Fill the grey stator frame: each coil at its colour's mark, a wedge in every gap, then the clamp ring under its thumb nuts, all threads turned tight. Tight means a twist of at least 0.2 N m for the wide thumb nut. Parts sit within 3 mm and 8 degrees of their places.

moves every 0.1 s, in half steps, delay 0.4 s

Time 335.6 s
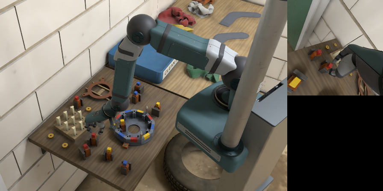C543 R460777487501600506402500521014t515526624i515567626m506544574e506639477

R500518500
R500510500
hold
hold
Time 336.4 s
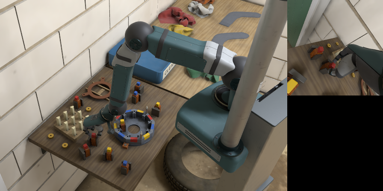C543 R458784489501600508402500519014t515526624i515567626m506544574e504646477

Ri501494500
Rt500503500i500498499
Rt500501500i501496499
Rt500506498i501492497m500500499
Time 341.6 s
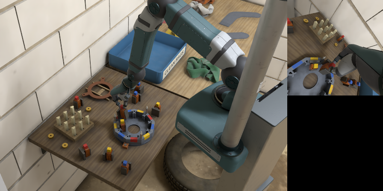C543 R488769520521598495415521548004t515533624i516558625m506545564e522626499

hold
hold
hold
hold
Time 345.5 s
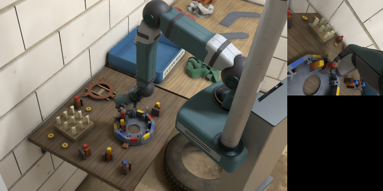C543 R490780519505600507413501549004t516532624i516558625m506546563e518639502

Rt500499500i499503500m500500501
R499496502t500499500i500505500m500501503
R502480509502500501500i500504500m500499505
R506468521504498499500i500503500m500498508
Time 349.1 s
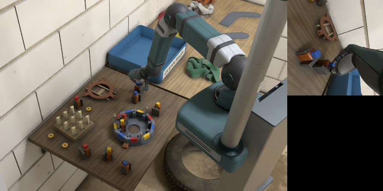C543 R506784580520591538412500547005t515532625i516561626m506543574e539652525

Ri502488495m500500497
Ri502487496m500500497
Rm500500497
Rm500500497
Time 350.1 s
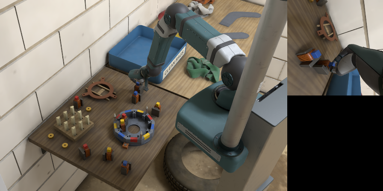C543 R506784580520591538412500547003t515534624i516559625m506544568e539652525

R506488508467552526500
R508492509465562533500m500501498
R510494507468568538500
R513494504474572544500
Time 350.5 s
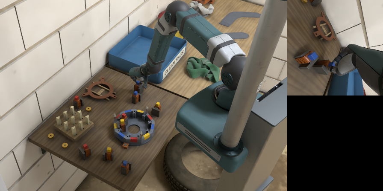C543 R507782580519594529416500555003t516534624i516560626m507544565e540650525

R514498502480570546500
R515500500486566548500
R515502498489562551500
R514502496495556551500
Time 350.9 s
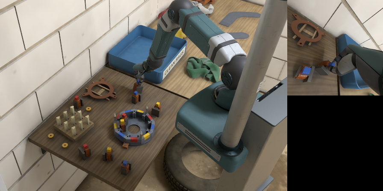C543 R508781580500600500450500586003t516534624i516560626m507545563e542648526

R514502494501550552500
R512504493505542552500
R511504493508536550500
R511506493510530549500
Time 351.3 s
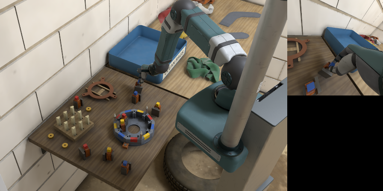C543 R509781580464593499495499600003t515534624i516560626m507545563e545649528

R511506493513524546500
R507504496512516535500
R503502497508510523500
R501504498505504512500
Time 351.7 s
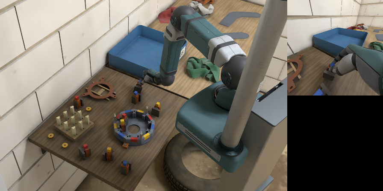C543 R510782579435574517525500597003t514534624i516560626m507545563e546656529

R501508498
R500508500t504514496
R500510500
R491508502
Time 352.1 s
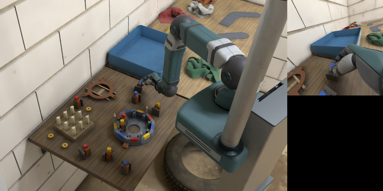C543 R511782579423556529536500593003t514534624i516560626m507545563e547666529

R482508505499498502500t502510497i501490496
R484506504t499503499i500496499
Rt498499500i500501500
Rt498497500i500503500
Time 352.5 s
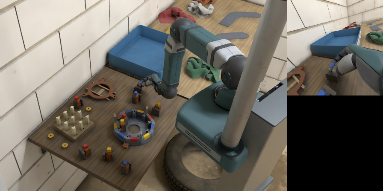C543 R511784579422556530536500593003t516535624i516560626m507545563e547669529

Rt499495500i500505500
Rt500490500i500508500m500499505
Rt500492500i500506500m500499504
Rt500496500m500499509
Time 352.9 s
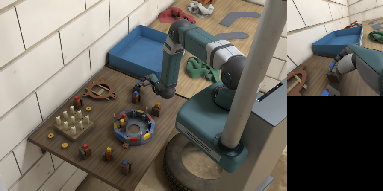C543 R508785580422555529535500594005t516533625i515562626m507545563e546671529

hold
Rm500500506
Rm500500502
Rm500500502
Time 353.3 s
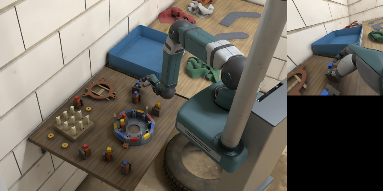C543 R508785580422555529535500594017t515525625i515569626m507544566e546671529

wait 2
R498472499507492485500t501504499i500496499
R498450499514482469500t501508498i501492498m500500498
R496456499523470446500t500503499i500497499m500501500
R495478496530458428500t500505499i500496499m500500499
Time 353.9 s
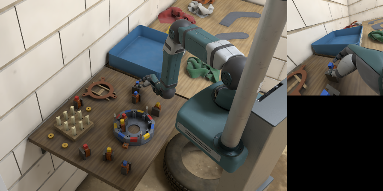C543 R508785580422555529535500594016t515525625i516570626m507543574e546671529

R490490497535450419500t499496501i499503501m500500502
R489494495536446417500
R488496492536442415500t500496501
R488496490538440417500
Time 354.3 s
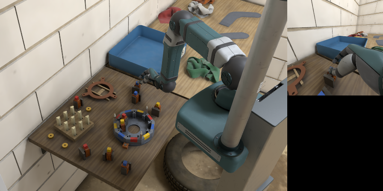C543 R509778580436572525517481597009t516530623i516564624m507543573e545661529

R491498489537438419500
R493502488539438420500
R493504488538436422500
R495506488537438426500
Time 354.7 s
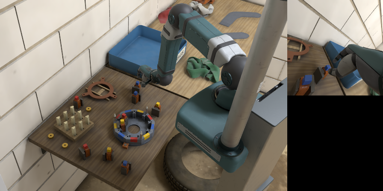C543 R508778579477592530460463584013t515527624i515567625m507543575e543654528

R497504491530450442500
R500502494520466462500
R501502496510484482500
hold
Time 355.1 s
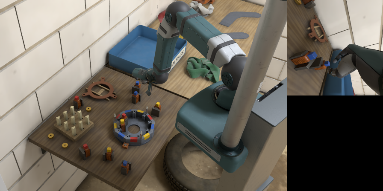C543 R508778577510584553413482545013t515527624i515567625m507543575e540650525

hold
R498500499500500500500
hold
R500500500
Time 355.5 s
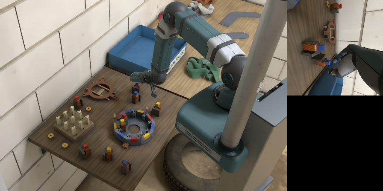C543 R509778577516573566403500524013t515527624i515567625m507543575e538650524

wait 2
R490498512489506503500
R483498522479512506500
R482504524479514506500
R487512517484512506500
R491520508491506503500
R497526503496502501500
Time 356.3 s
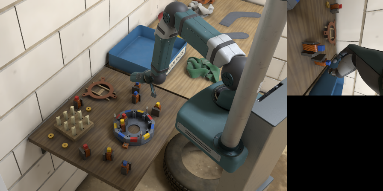C543 R508778577517575564403500526013t515527624i515567625m507543575e538650524

R498524499
R500516500
R500508500
R500502500
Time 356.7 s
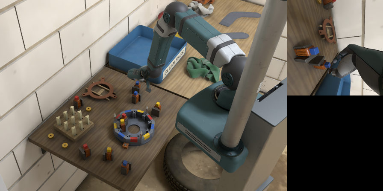C543 R505781581519583553406500534013t515527624i515567625m507543575e538651524

hold
Rt500505500i500496500
hold
Rt500505500i500496500
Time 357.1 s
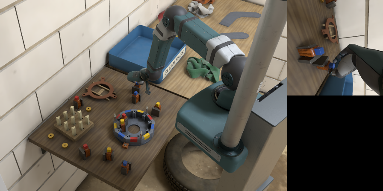C543 R505784581519583553406500534013t515527624i515567625m507543575e538654524

Rt500504500i500495500
Rt500504500
Rt500504500i501495500
Rt500499500i501495500
Rt500501500i500499500
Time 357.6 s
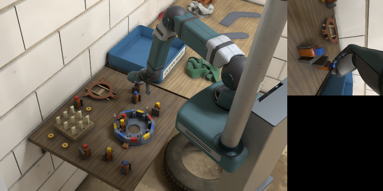C543 R505784581519583553406500534007t515531624i515563625m507543575e538654524

Rt500506498i500495498m500500499
Rt501512496i501491496m500500497
Rt501515495i502488495
Rm500500497
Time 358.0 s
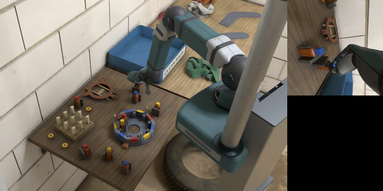C543 R505784581519583553406500534004t515532625i516559626m507543575e538654524

Rt501513496m500500497
Ri502489496m500500497
Rm500500497
R500496500
R500484500m500500497
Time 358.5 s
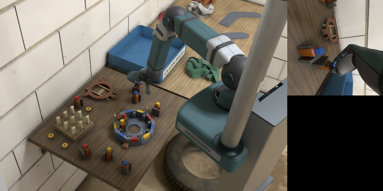C543 R505784581519583553406500534001t515534624i516558625m507543572e538654524

R499468498
R498440491498502501500m500500497
R498416479493502502500
R492404450484506506500m500500497
R487404419472512508500
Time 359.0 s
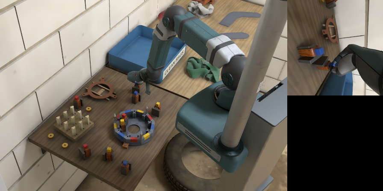C543 R505784581519583552406500534002t516534624i516558625m507544568e538653524

R486414400465518510500
R485428391463522512500m500501499
R484456388462526514500
R484480388462530514500
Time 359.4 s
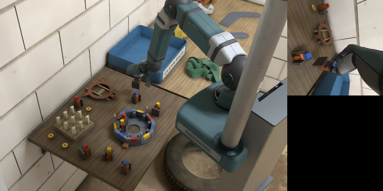C543 R504768575518586548407500536002t516534624i516558625m507544565e538637521

R484494387464534516500
R484498387465536519500
R485498385466538521500
R485498385468538524500
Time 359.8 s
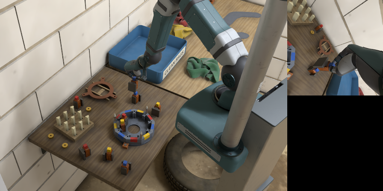C543 R501754552515596522413502549002t516534624i516558625m507544563e537618510

R486500387470538524500
R487502392474532524500
R490508416482520518500
R491514445491504508500
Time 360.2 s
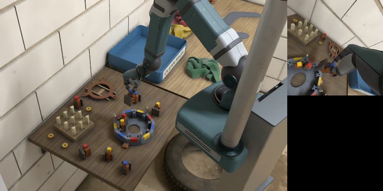C543 R498754528504600495427506568002t515534624i516558625m507545563e533613501

R492530472502486494500
R491540487508472486500
R493536494510474488500
R497526497506484493500
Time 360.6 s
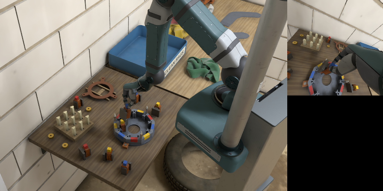C543 R495755507485597478443509581002t515534624i516558625m507545563e526614494

R501522498503492497500
R500520500
R500516500
R500510500
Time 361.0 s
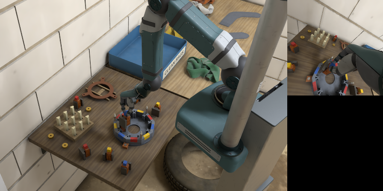C543 R494762503494598481432510573002t515534624i516558625m507545563e521620493

hold
R500500500t503513496
hold
hold
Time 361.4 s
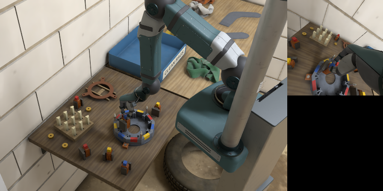C543 R493767503496598482430510571002t515534624i516558625m507545563e519624494

hold
R502504499502496499500
R502510499502494499500
R502512501502496499500
